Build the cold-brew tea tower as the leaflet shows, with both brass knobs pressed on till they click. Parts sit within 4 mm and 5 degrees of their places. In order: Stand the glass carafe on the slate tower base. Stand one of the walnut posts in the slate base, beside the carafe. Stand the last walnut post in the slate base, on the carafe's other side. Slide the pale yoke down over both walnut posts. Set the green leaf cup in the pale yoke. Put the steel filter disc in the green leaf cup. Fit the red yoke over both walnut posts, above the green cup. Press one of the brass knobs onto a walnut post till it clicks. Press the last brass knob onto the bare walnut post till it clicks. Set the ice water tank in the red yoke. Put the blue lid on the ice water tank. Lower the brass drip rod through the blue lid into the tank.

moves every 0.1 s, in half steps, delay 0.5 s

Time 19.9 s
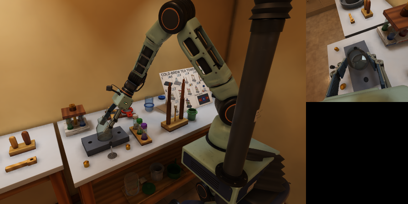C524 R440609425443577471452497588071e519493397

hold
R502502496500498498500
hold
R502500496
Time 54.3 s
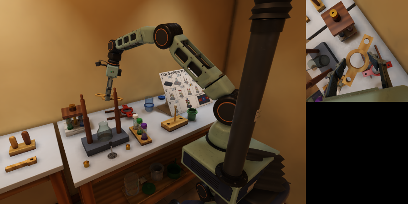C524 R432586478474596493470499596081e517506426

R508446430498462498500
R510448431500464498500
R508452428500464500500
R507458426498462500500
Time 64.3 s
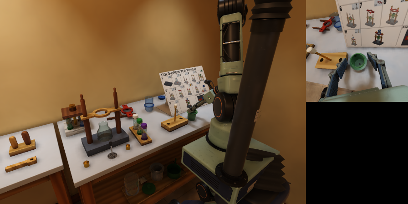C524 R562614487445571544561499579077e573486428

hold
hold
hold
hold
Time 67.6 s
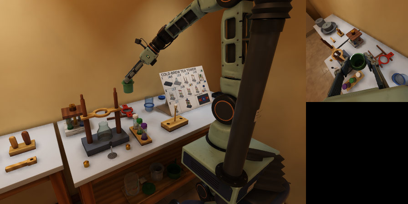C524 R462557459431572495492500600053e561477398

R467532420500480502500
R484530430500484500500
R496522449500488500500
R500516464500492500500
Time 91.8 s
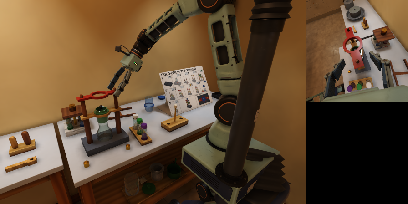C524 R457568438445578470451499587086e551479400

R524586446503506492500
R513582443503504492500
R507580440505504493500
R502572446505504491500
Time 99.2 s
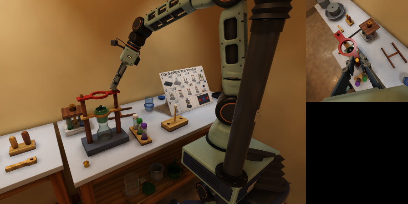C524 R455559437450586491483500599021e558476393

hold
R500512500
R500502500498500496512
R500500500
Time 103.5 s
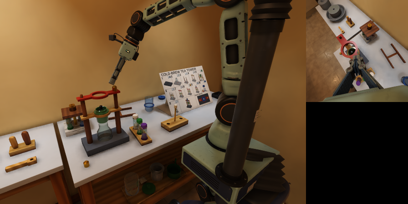C524 R453552436450586491483500599000e559476392

R483562418494484519500
R484574426494486517531
R485584436494490515500
R486592444494494513500
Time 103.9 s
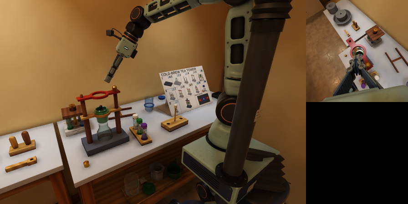C524 R450550422444582487477500597000e565475389

R487596456495496509500
R488600462497500508500
R487600470500504504500e424518511
R487602476500506500500e415524506
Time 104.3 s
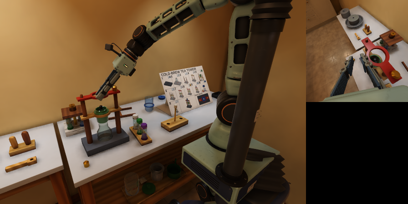C524 R446564405435572477466500594041e562476389

R482602478500508498500
R480596482500510498500
R478584481
R476568485502506500500
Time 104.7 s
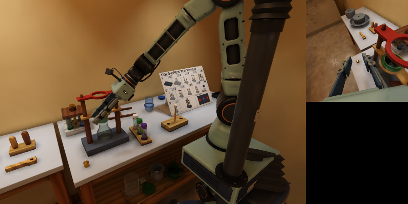C524 R443585395430566474465500594041e549478392

R479546488
R487528490
R491514495
hold
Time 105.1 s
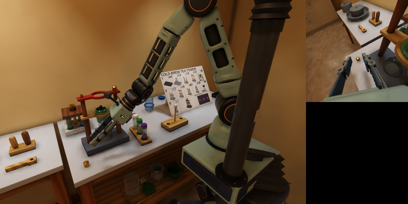C524 R438606390429567477470501596041e529486392

R498500498
hold
hold
hold
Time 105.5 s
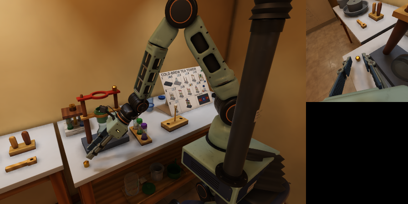C524 R434616388429567479473500596041e521490391

hold
R496508500
R492516497
R485528494498500500500
R481536492
R481536494
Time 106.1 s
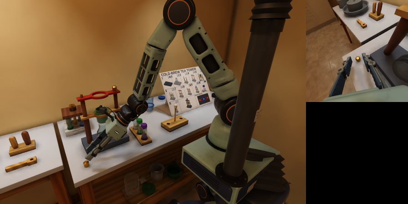C524 R434616388428567479472500596041e521491391

R484528496
R490520499
R494514497
hold
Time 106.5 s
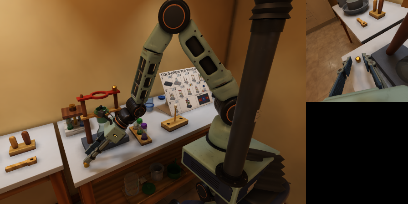C524 R431621386429567479472501596041e515495390

R500500500
hold
R500500500500500500460
hold
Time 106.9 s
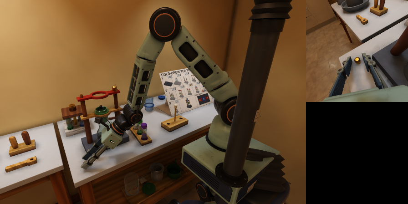C524 R428626386429567479472501596041e510499390

hold
hold
hold
hold
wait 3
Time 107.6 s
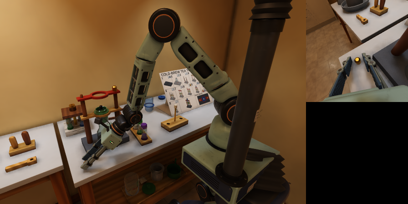C524 R428626386429567479472501596041e510499390

hold
hold
hold
R500488500
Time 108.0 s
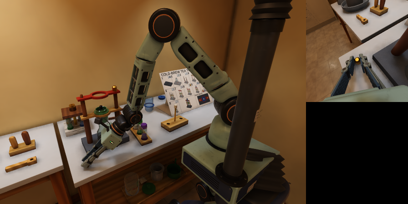C524 R428626386429567479472501596021e510499390

R500474502
R500450502500504500500
R499428506500510500500
R501410508500512500500
R501400512500514500500
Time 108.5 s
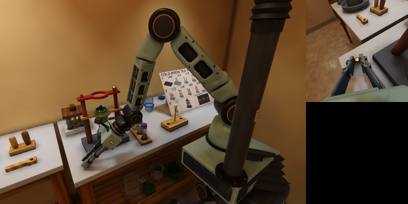C524 R428626386428567479472501596021e511498390

R498394516500518500500
R498394518500520500500
R497392522500524500500
R497396524500528500500
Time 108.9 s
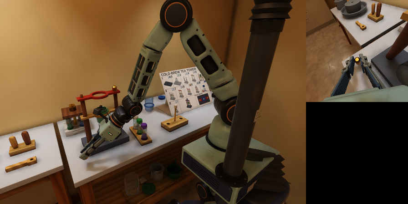C524 R428611387427567483478501598021e523489389

R495400528500532500500
R494406532500534500500
R492410533500536500500
R492418533500536500500
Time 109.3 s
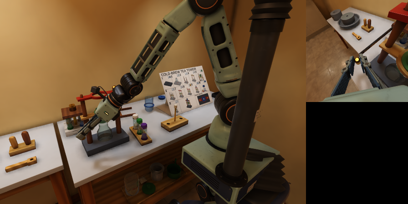C524 R429588391426567494493501600021e542480388

R489428541502536502500
R488438549502536502500
R486456551500532500500
R486472551500526500500
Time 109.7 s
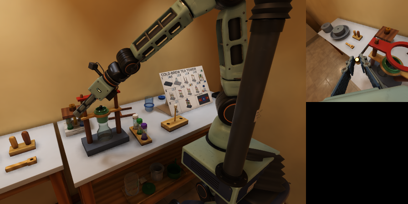C524 R428567397427567513519502598021e555477387

R489486543502518500500
R493494529502512500500
R496500516
R497502506500502500500
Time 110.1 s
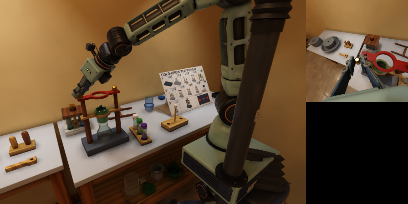C524 R426554407432567531543502590021e555477386

R500500502
hold
hold
hold
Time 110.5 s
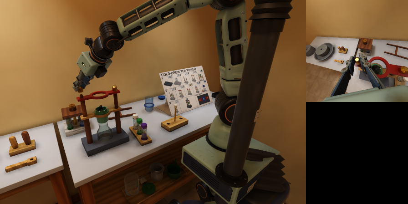C524 R424552414436567538552502585021e551477387

hold
R500504502
R498508502
R498512502
R498512500
R500514500
R500514500
R500518500
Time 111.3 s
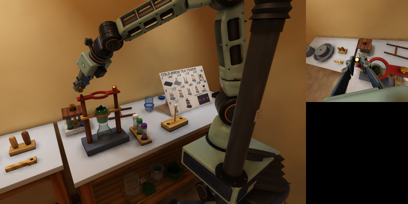C524 R424553414436567538552502585021e551477387

R500522498
R500524500
R500522500
R502524500500502500500
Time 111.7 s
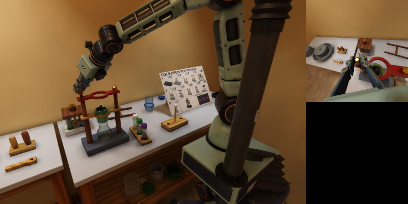C524 R423555414436567538552502585021e550478387

R500528502
R500528502
hold
hold
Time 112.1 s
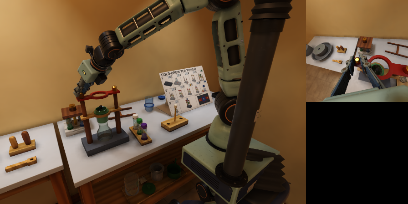C524 R423559414435566538552502585021e548478387

hold
R500512500496500496500
R500502500496500496512
R498500500
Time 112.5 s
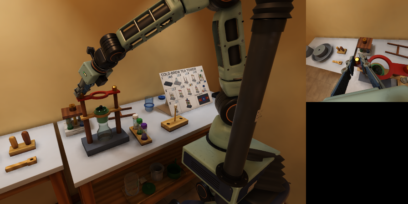C524 R423559414435565539553502585021e548478387

hold
hold
hold
R506492497
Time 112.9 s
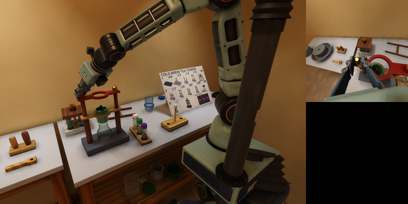C524 R423559414436566538553502585021e548478387

R515484494
R529472493500502500500
R538466498500504500500
R550468524500510500500
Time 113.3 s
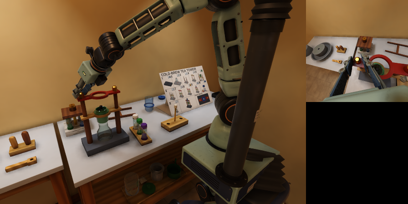C524 R423559414436567538553502585033e548478387

R558476553500518500500
R560488575500524500500
R557502585500526500508
R556512593500526500500
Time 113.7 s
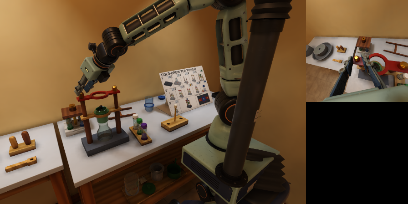C524 R429554413436567539554502584033e555477386

R555518595500526500526
R552526593502526500500
R548532590502526500527
R548540590502526500500
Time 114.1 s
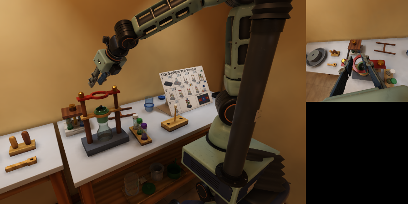C524 R441551427443566548566503575033e563475386

R548544588502526500518
R547548584502526500500
R547550582502526500500
R545554580502526500500
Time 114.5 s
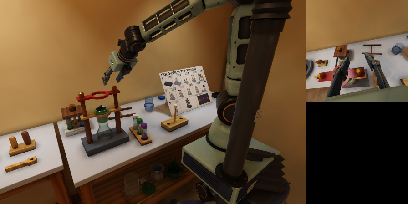C524 R453557447453566558579503561065e563475387

R547558578502526500500
R546562576502526500500
R546562574502526500500e443518526
R548564572502526500500e438522527
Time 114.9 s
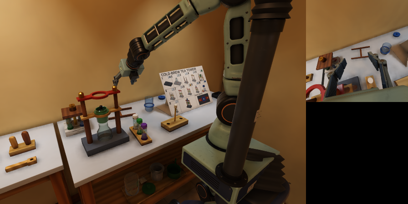C524 R463567466464566567589503545083e557476391

R548562570502524500500
R550560570502526500500
R548556568502526500500
R545546562502522500500
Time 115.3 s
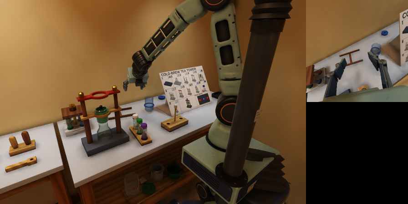C524 R473580483478565573596503527083e546480397

R538536551502518500500
R526524535502514500500
R518514522500508500500
R509504511500504500500
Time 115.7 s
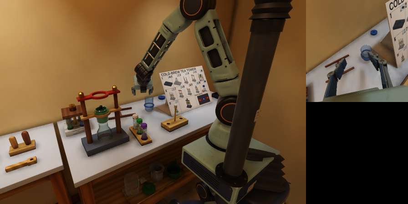C524 R483594498492565576600503508083e534486404

R504502504
hold
hold
R500500500
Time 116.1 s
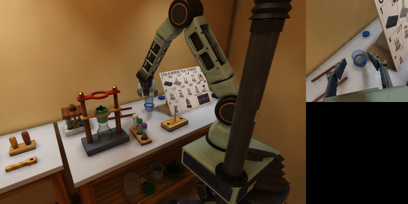C524 R490600507500564577600503497083e528490410

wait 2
R501510506
R500520514
R499534522
R501542526500498498500
R501542528
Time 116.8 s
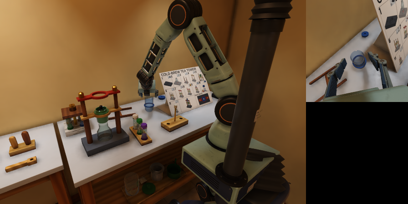C524 R490600508501564577600503497083e528490410

R499538524
R500526516
R501514508
R502506502
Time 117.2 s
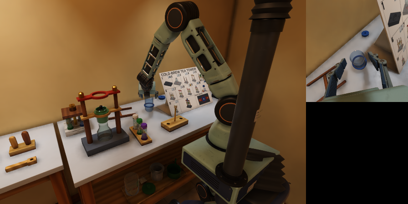C524 R490605511501564577600503497083e523494414

hold
hold
R498500500500500500469
hold
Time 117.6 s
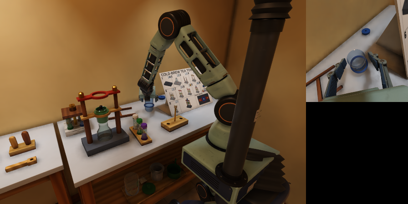C524 R490612516501564577600502497083e520499418

R500500500
hold
hold
hold
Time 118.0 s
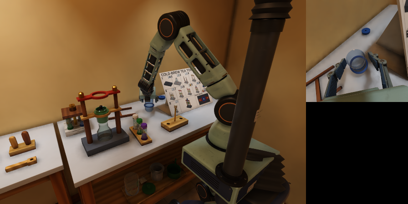C524 R490613516501564577600502497082e520499418

hold
hold
R500488500
R498474498
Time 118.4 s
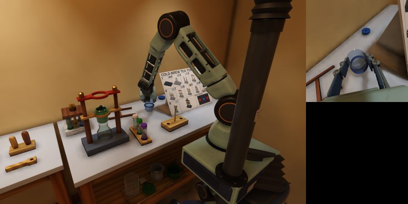C524 R490613516501564577600502497058e520499418

R489452487500494500500
R479434471500488500500
R467424454500482500500
R458424443500478500500
R453424438500476500500
R451426434500476500500
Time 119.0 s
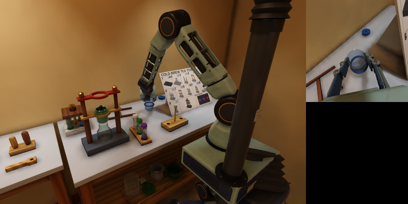C524 R490609515501564577600502498058e523496416

R450428432500476500500
R448430430500476500500
R448432430500476502500
R448434431500478500500
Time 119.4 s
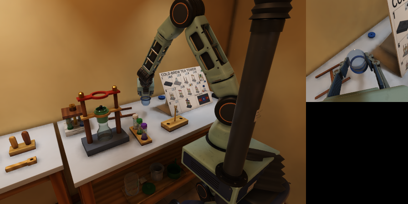C524 R482593505489564576599502512058e535485406

R448434431500478500500
R448436430500476500500
R448436428500476500500
R448436426500478500500
